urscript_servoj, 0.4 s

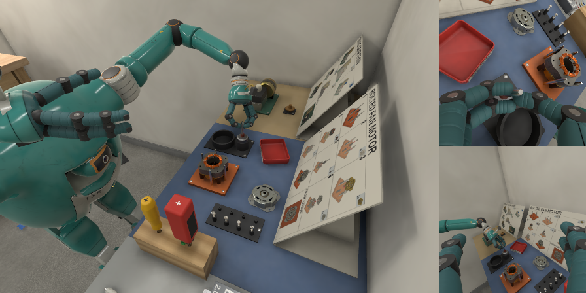R joints 91 77 -1 142 84 -55 144, 386 -55 1213, 53 84 -9, 83 -54 -16, 126, tips 0 -75 146, 12 74 147, -12 74 147. L joints 121 113 -100 109 -43 54 -120, 482 336 891, 25 -59 -77, -62 -71 34, 0, tips 0 10 129, 12 -7 131, -12 -3 128. Torso joints 349. Base. Camera 697 -286 1387, -33 68 -66, 92 39 -6
servoj([1.5876, 1.3505, -0.0171, 2.4816, 1.4576, -0.9546, 2.5183]) # right
rq_move(0) # right
set_thumb([0.000, -0.075, 0.146]) # right
set_index([0.012, 0.074, 0.147]) # right
set_middle([-0.012, 0.074, 0.147]) # right
servoj([2.1158, 1.9724, -1.7500, 1.9078, -0.7480, 0.9404, -2.1003]) # left
rq_move(255) # left
set_thumb([0.000, 0.010, 0.129]) # left
set_index([0.012, -0.007, 0.131]) # left
set_middle([-0.012, -0.003, 0.128]) # left
set_torso([0.349])
set_base([0.000, 0.000, 0.0000])

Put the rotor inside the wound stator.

servoj([2.1494, 1.9880, -1.6749, 1.8936, -0.7558, 1.0333, -2.0326]) # left
set_thumb([0.000, 0.006, 0.127]) # left
set_index([0.012, -0.001, 0.128]) # left
set_middle([-0.012, -0.002, 0.129]) # left
set_base([0.000, 0.000, -0.0001])
